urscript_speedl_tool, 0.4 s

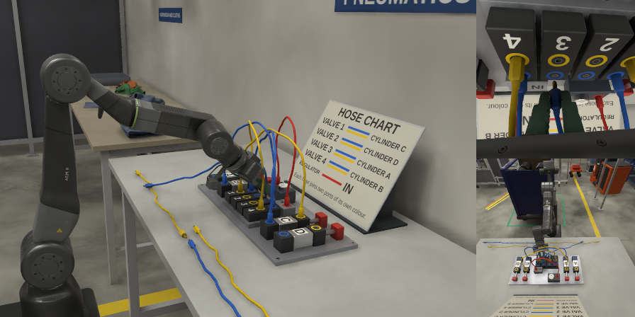R 78 458 1205, 58 71 39, -56 0 83, 14. Base. Camera 551, 0 30 95, 100 -2 0

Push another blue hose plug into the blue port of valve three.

speedl(in_tool([0.000, 0.003, -0.001, 0.00, 0.00, 0.00]), a=5)
rq_move(255)
set_base([0.000, 0.000, 0.000])
